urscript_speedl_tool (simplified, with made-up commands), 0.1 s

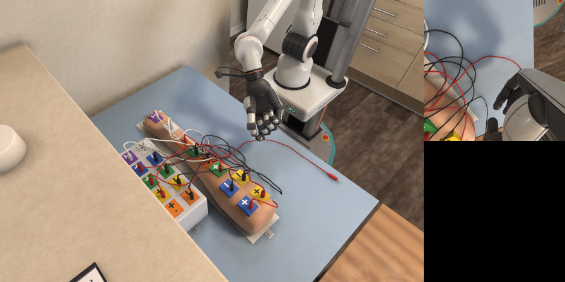R 123 730 580, -7 29 -96, 46 86 22, 8, tips 24 46 155, 25 88 157, 9 61 105, -14 57 94, -31 56 85. Base. Camera 860, -3 79 62, 100 3 0

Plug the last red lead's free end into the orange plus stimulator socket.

speedl(in_tool([-0.127, 0.051, 0.027, -0.47, -0.50, -1.08]), a=5)
rq_move(241)
set_thumb([0.000, 0.000, 0.000])
set_index([0.000, 0.000, 0.000])
set_middle([0.000, 0.000, 0.000])
set_ring([0.000, 0.000, 0.000])
set_little([0.000, 0.000, 0.000])
set_base([0.000, 0.000, 0.00])
